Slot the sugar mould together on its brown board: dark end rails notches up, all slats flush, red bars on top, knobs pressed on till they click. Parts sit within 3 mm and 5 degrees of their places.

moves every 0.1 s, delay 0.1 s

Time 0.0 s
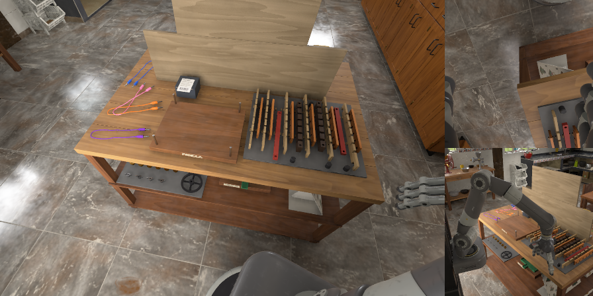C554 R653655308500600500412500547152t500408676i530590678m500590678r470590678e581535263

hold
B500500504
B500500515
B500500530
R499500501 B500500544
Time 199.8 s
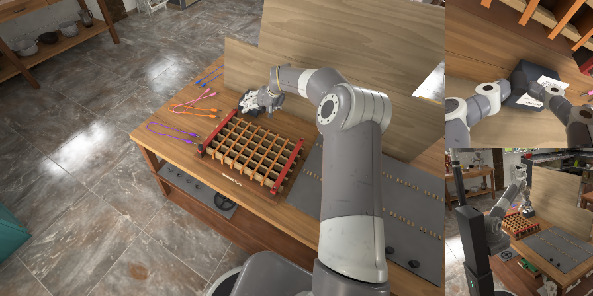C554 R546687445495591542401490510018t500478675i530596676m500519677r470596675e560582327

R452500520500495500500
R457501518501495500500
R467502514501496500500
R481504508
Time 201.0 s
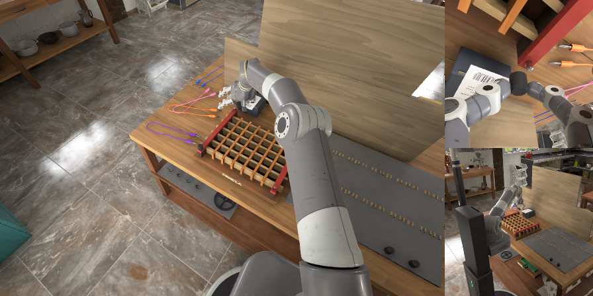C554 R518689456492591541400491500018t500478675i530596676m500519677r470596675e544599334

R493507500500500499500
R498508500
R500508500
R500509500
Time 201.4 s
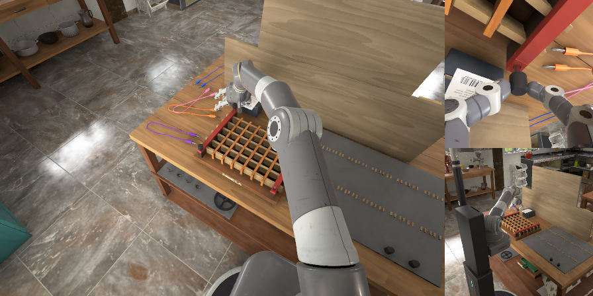C554 R515692456493591541400492500018t500478675i530596676m500519677r470596675e542603335

R500507500
R500504500
hold
hold
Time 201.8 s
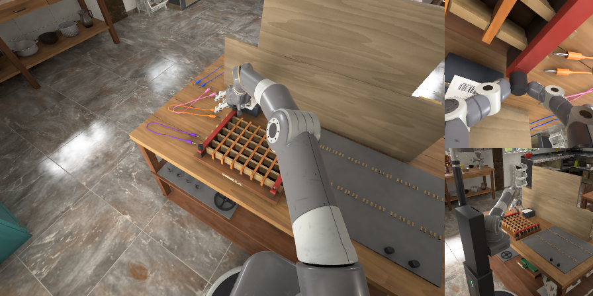C554 R515695456493591541400492500018t500478675i530596676m500519677r470596675e541604335

Rt500512496i500499500m500481493r500499501
Rt500504499m500493498r500499500
Rt500499500i500501500m500501500r500500499
Rt500498500i500501500m500502500r500501500
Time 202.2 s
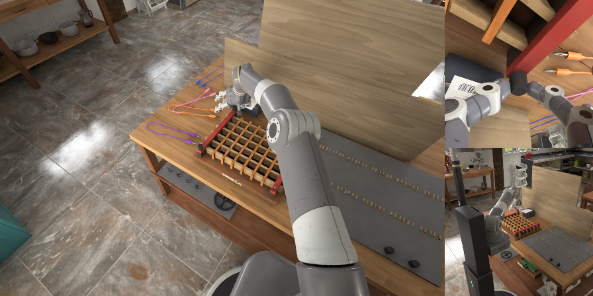C554 R515695456493591541400492500018t500478675i530595676m500519677r470595676e541604335

Rt500497500m500503500r500501500
hold
Rt500498500
Ri500509495m500502500r500509495
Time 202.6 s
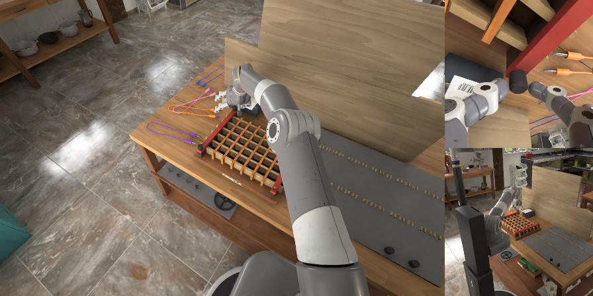C554 R515695456493591541400492499024t500475676i530596676m500523678r470596675e541604335

Rt500498500i500517490m500502500r500517491
Ri500519489r500517490
Rt500501500i500521485m500499500r500521485
R500496499t500504499i500512491m500494499r500513490
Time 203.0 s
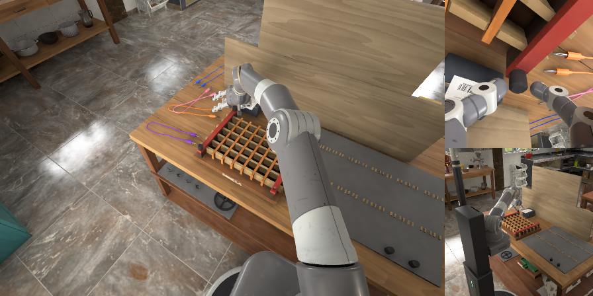C554 R515695456493591541400492499028t500473676i530611668m500525678r470610668e541604335

R500491499t500503500i500508493m500497500r500510492
R500488500t500505500m500496500
R500489500m500497501
R500494500t500504500m500496500
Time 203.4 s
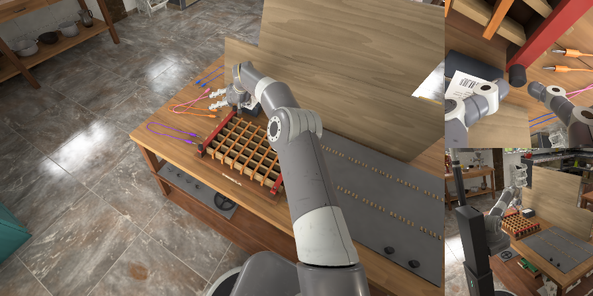C554 R515692456493591541400492500021t500476676i530623658m500521678r470624657e542602335

Rt500504500m500496500
Rt500504500m500496500
Rt500506498i500498502m500490497r500497503
Rt500502500i500501500m500498500r500499500
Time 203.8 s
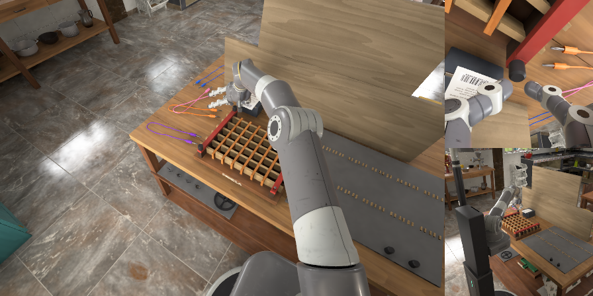C554 R515690456493591541400492499012t500481676i530624657m500516678r470625657e542601335

Rt500504501m500497501
Rm500498502r500501499
Rt500504501
Rt500505500m500495500
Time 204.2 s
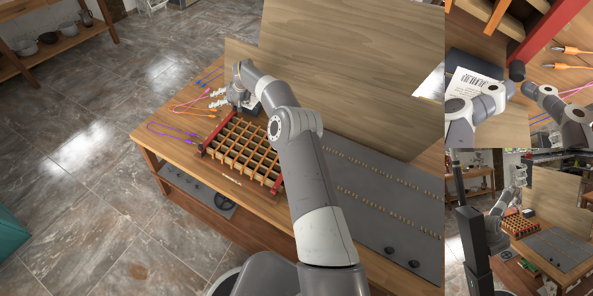C554 R515691456493591541400492499004t500485676i530624658m500512678r470620661e542601335

Rt500503499i500501499m500496498
R500505499t500513495i500499501m500481491r500499500
R500510499t500522489i500495504m500467481r500496503
R500514500t500517491i500490508m500474486r500489509
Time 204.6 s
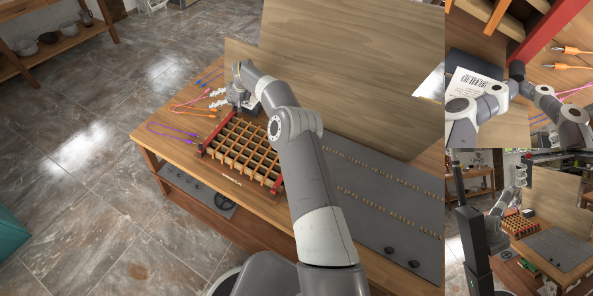C554 R515691456493591541400492499000t500488676i530623658m500508678r470623659e542602335

R500518500t500517492m500476488r500493505
R500518499i500492506m500475487r500498502
Rt500518491i500494504
Rt500519491m500474486
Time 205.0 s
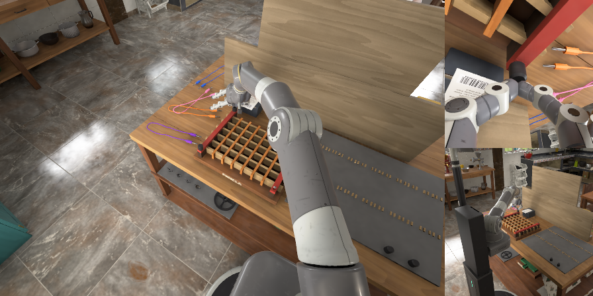C554 R515692457492590542400492499000t500489676i530614666m500506676r470609669e542602336

Rt500520490i500497502m500473485
R500516499i500497502
R500507499t500511494i500502498m500484491r500503497
R500497499t500494499i500511492m500505499r500508493
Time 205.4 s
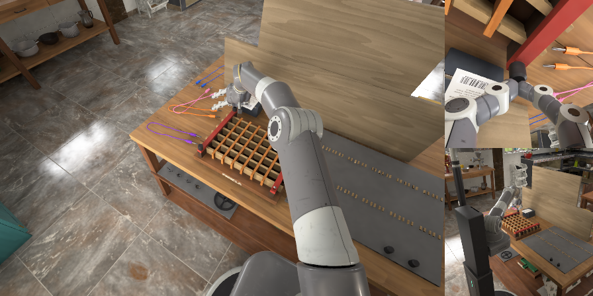C554 R515692457492590542400492499000t500489676i530608670m500506676r470612667e542602336

R502491496498501500500t500483500i500514489m500520501r500510492
R506487492499502500500t500482501i500513490m500521502r500511491
R516490481499503500500
R525497471498505501500r500503497
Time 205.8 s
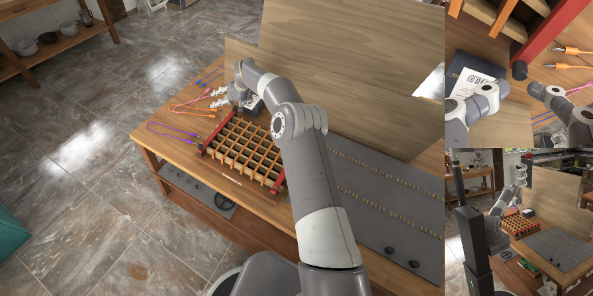C554 R516689454493591541400492501020t500477675i530621660m500520677r470622660e543598334

R531499463497506501500
R534499459497506501500
R534499458496506501500
R534500458496507502500
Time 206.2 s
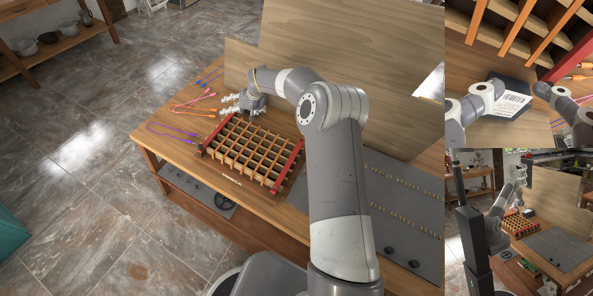C554 R531688437496592538401491511034t500470676i530625657m500527678r470624657e551579327

R534501459496507502500
R534500459496506501500
R534500459496506501500
R534500458496507501500
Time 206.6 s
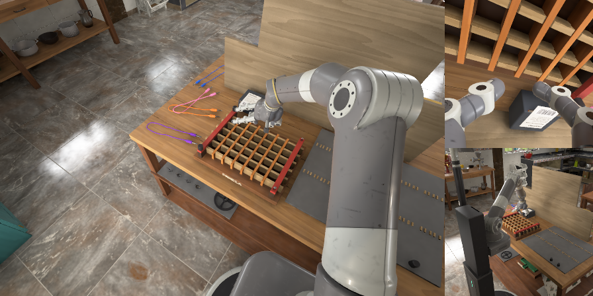C554 R546688419497594534403489521034t500470676i530625657m500527678r470624657e559566318

R535500458496507501500
R535500459496507501500
R534500459496507502500
R534500459496506502500
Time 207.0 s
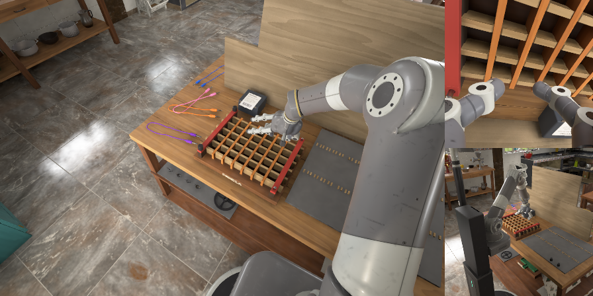C554 R562688400499595530406489532034t500470676i530625657m500527678r470624657e567556308

R535500459496506501500
R535500459496507501500
R534500459496507501500
R534500459497507501500
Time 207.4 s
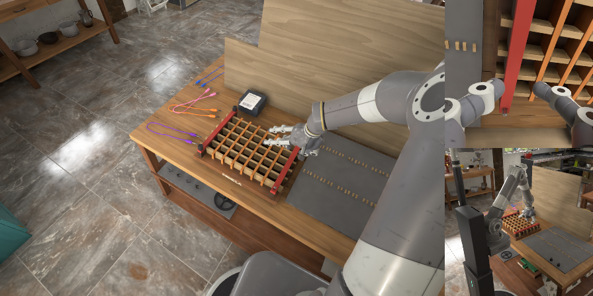C554 R577688382499597525410488542034t500470676i530625657m500527678r470625657e574550298

R534500459497507501500
R535500459496506501500
R535501459496506502500e511493480
R535501459496507502500e510493480
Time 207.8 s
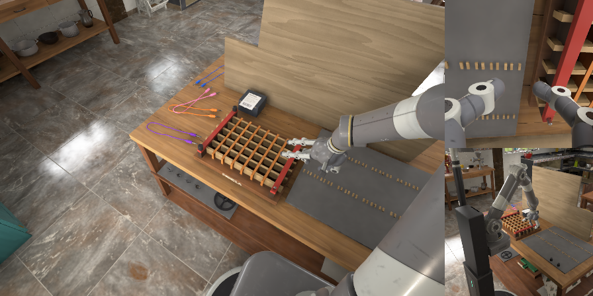C554 R591688366500598522414489550034t500470676i530625657m500527678r470625657e580545288

R534500459496507501500
R534499459497507501500
R534500459497507501500
R535500459496507501500
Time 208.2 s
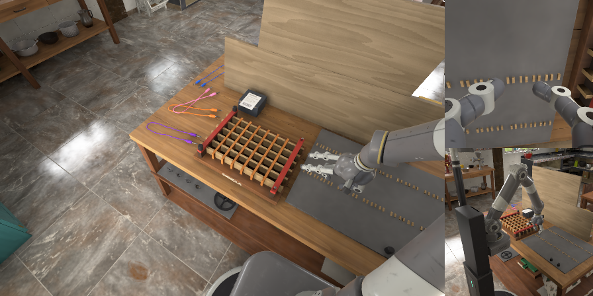C554 R608688345500599517421489560034t500470676i530625657m500527678r470625657e585542278

R535500459496507501500
R534500459497506502500
R534500458497506502500
R535500458496507501500
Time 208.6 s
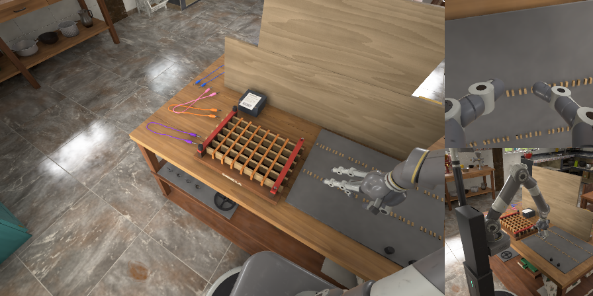C554 R622688329499599513427490567034t500470676i530625657m500528678r470625657e591541269

R535500459496507501500
R534500460497507501500
R535501459497507501500
R534504460496507501500
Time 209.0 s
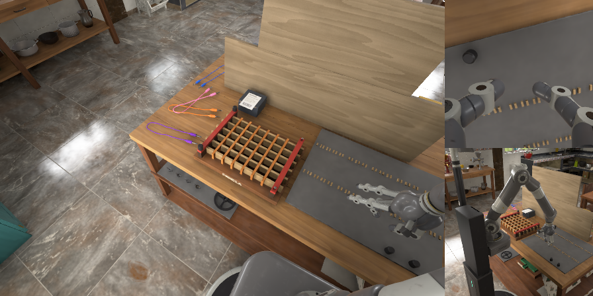C554 R639688309498600508435492576034t500470676i530625657m500528678r470625657e595541262

R529517465497506501500
R523531473498504500500
R513536484498502500500
R505533495
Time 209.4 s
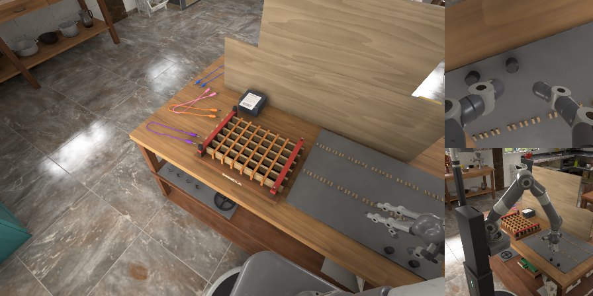C554 R651697295496600505442494581034t500470676i530625657m500527678r470624657e605546259

R500523500
R499513500
hold
hold
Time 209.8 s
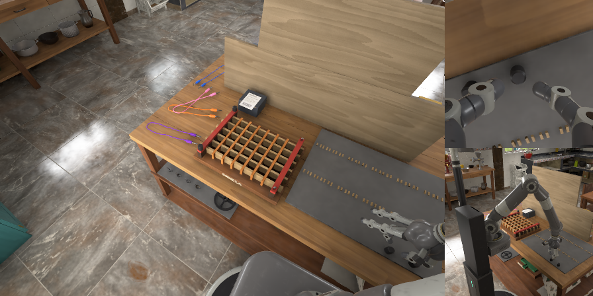C554 R651706294497600504442495581034t500470676i530625657m500528678r470624657e612553262

hold
hold
R500508500
R499515500500501500500
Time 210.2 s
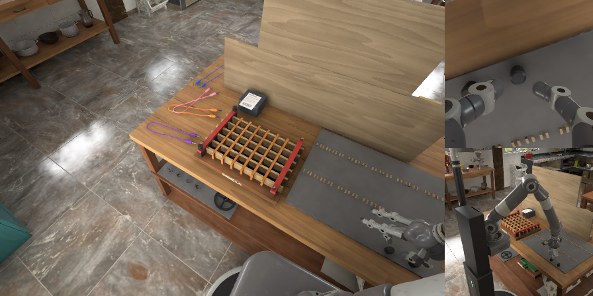C554 R651706294497600504442495581034t500470676i530625657m500528678r470625657e612553262

R500515501
R500510501
R500508500
R500507500
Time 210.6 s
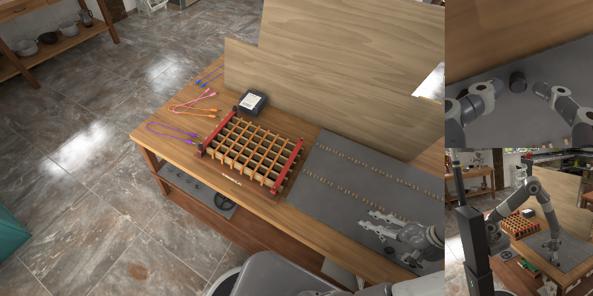C554 R651712294497600504442495582034t500470676i530625657m500528678r470625657e615556264

hold
hold
hold
Rt500505500m500492500
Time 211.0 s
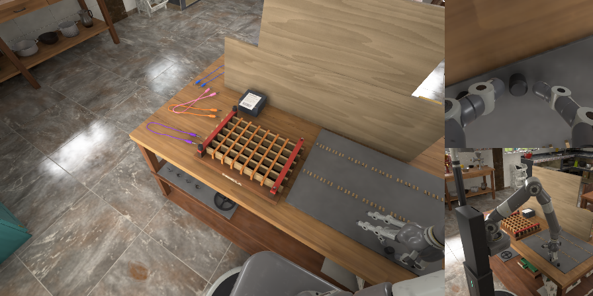C554 R651714294497600504442495582034t500470676i530625657m500528678r470625657e616557264

Rm500490500
Rt500505500m500495500
Rt500505500m500496500
Rt500505500
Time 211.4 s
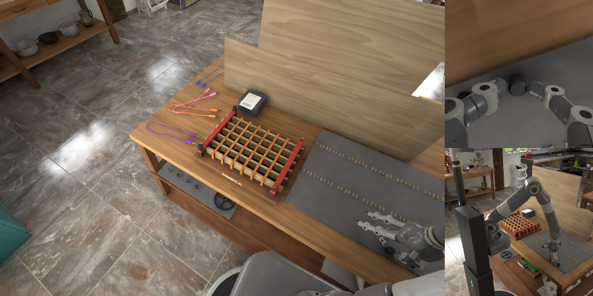C554 R651714294497600504442495582023t500474676i530625657m500520678r470625657e616557264

Rt500505498i500499501m500490497r500498502
Rt500511496i500495504m500480492r500495505
Rt500516493i500491507m500473487r500493506
R500496500i500492506m500475488r500492506
R500487500t500517494i500492506m500474489r500492506
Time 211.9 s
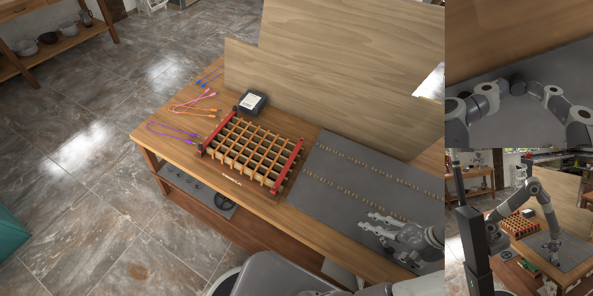C554 R651714294497600504442495582018t500477676i530619661m500518678r470621660e616557264

R499475500i500492505r500492506
R498462501i500492505r500492505
R492456504500499500500i500492505r500492505
R482457509500497500500i500492505r500492505
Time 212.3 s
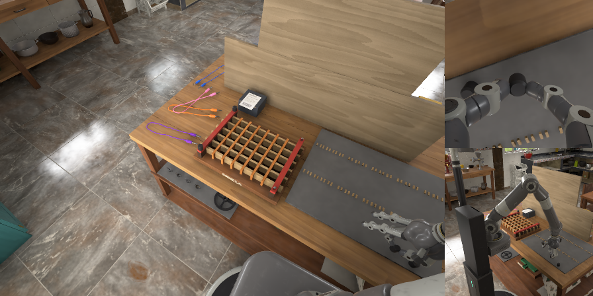C554 R651706294497600504442495582018t500477675i530611668m500518678r470612667e610551261

R472465516500494501500i500492505r500492505
R463476521500490501500i500491504r500492505
R458488524500488501500
R456496525500488500500i500495502r500497501
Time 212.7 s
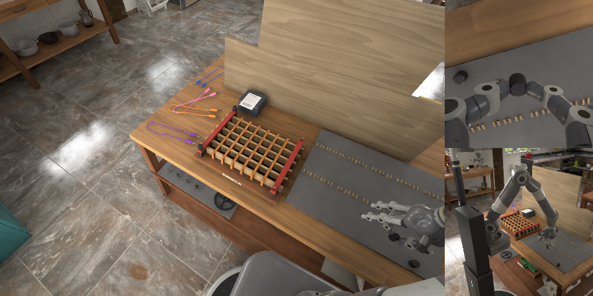C554 R639688301497600504435495576018t500477676i530600674m500518678r470601674e595540259

R455499525500489500500
R455500525500489501500
R455500525500489501500r500497501
R455500525500489501500
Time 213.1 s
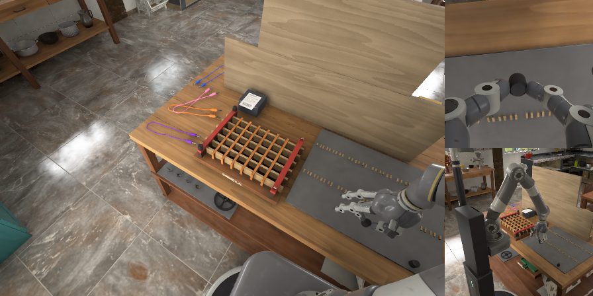C554 R619687312496600503423495563018t500477676i530595676m500518678r470597675e587537263

R454500525500489500500
R454500525500489500500
R455500525500489501500
R455500525500489501500
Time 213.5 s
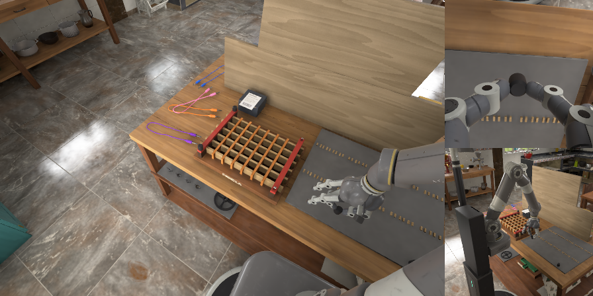C554 R601687321496600502414495551018t500477676i530595676m500518678r470595676e581537268

R456500525501489500500
R455500525501489500500
R455500525500489501500
R455500525500489501500
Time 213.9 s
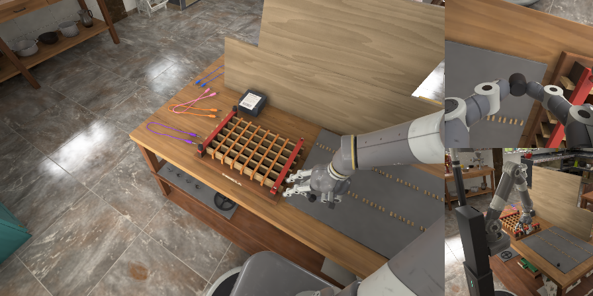C554 R579687333496600502406495534018t500477676i530595676m500518678r470595676e576537275

R458500524500489501500
R462500520500490501500
R473502515501493500500
R486506508501497500500
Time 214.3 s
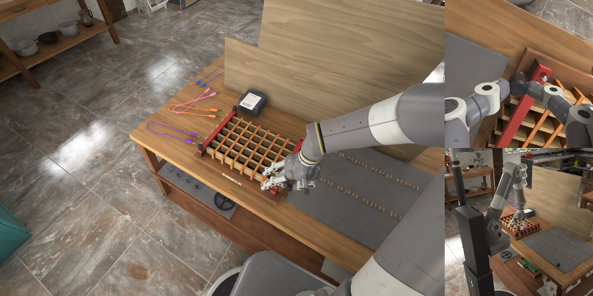C554 R560687343495600500402495518018t500477676i530595676m500518678r470595676e572540283

R496507503
hold
R500500499
hold
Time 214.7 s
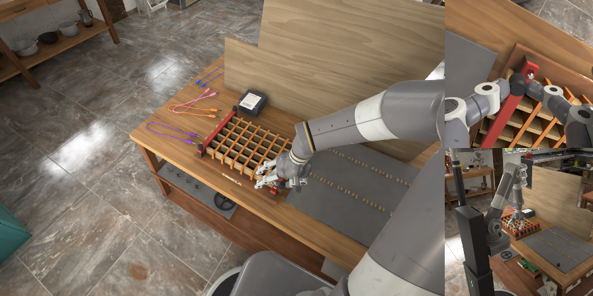C554 R556689346495600501401495515018t500477676i530595676m500518678r470595676e571541286

hold
R493501501
R486502502500500501500
R487504502
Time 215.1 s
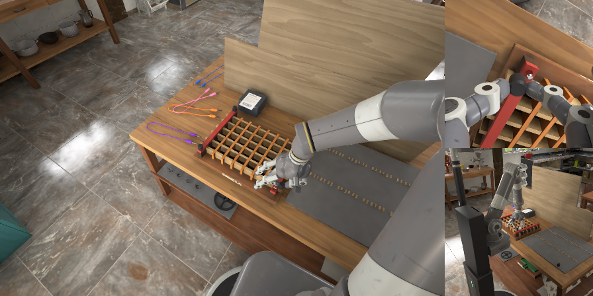C554 R555689346495600501401495515018t500477676i530595676m500518678r470595676e570541287

R493506501
R497508501
R499508500
R500508500
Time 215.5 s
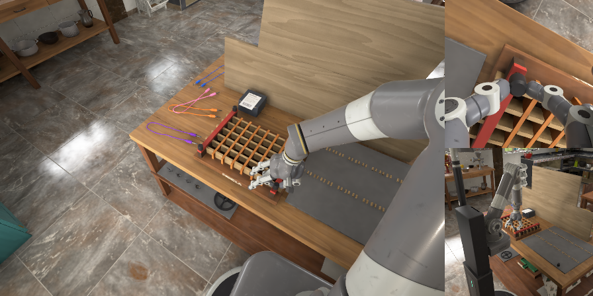C554 R551692346494600501401494515018t500477676i530595676m500518678r470595676e570543289

R500508499
R500505500
hold
hold
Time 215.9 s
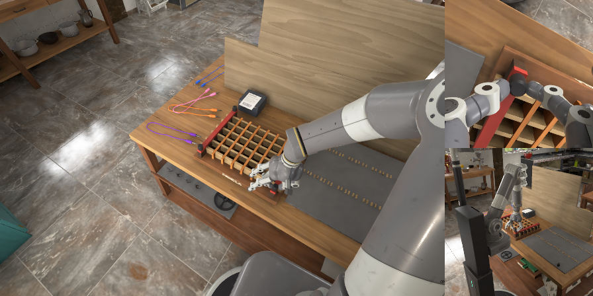C554 R551695346494600501401494515018t500477676i530595676m500518678r470595676e570544292

R500500499t500512496m500480492
Rt500504499m500493498
Rt500499500m500501500
Rt500498500m500502500
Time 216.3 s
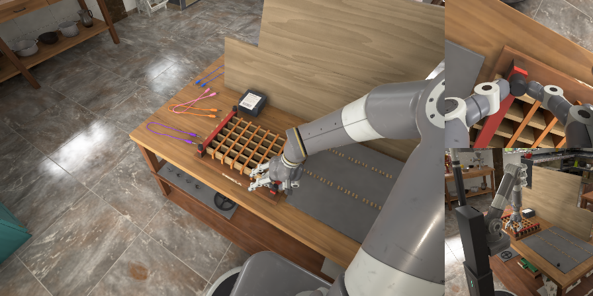C554 R551695346494600501401494515019t500477676i530595676m500518678r470595676e570544292

Rt500497500m500503500
Rt500496500m500503500
hold
Rt500499500i500510495m500503500r500510495
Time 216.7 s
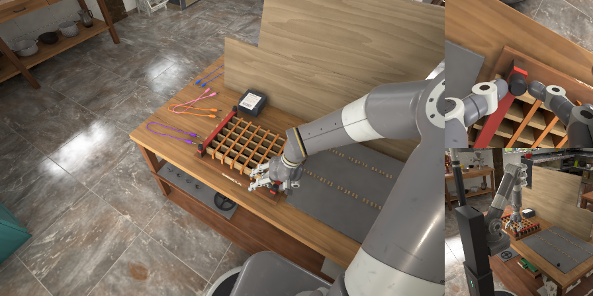C554 R551695346494600501401494515025t500473676i530595676m500522678r470595676e570544292

Ri500517491m500503500r500517491
Ri500517490r500517490
R500499500t500501500i500521485m500498500r500521485
R501496500t500502500i500514489m500498500
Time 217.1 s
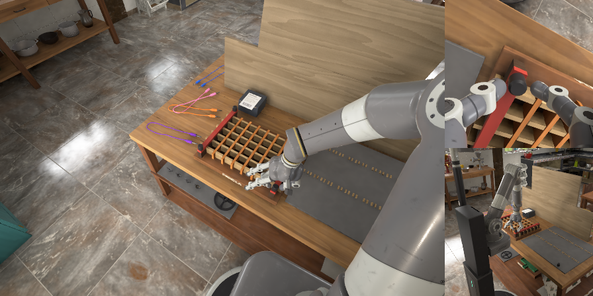C554 R551695346494600501401494515030t500472676i530609668m500525678r470609669e570544292

R502492499t500505500i500510492m500495500
R501490499t500510500m500494500
R500490500t500505500m500494500
R500494500t500506500m500494500r500501499
